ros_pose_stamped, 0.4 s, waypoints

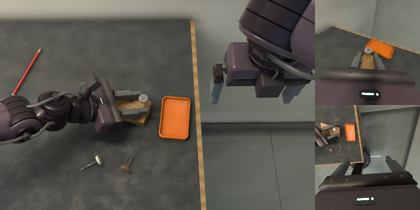R 448 -230 285, 0 0 -100, 0 -100 0, 110. L 556 -31 41, 30 -84 -46, -94 -34 0, 36. Camera 169 -76 826, 44 0 -90, -1 -100 -1
right_pose: {position: {x: 0.4478, y: -0.2300, z: 0.2854}, orientation: {x: -1.000, y: 0.000, z: 0.001, w: 0.000}}
right_gripper: {position: 0.1100}
left_pose: {position: {x: 0.5556, y: -0.0307, z: 0.0415}, orientation: {x: 0.699, y: -0.489, z: 0.427, w: 0.300}}
left_gripper: {position: 0.0359}

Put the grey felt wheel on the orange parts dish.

right_pose: {position: {x: 0.4481, y: -0.2302, z: 0.2852}, orientation: {x: -1.000, y: 0.000, z: 0.001, w: 0.000}}
left_pose: {position: {x: 0.5558, y: -0.0312, z: 0.0416}, orientation: {x: 0.699, y: -0.489, z: 0.427, w: 0.300}}
left_gripper: {position: 0.0000}
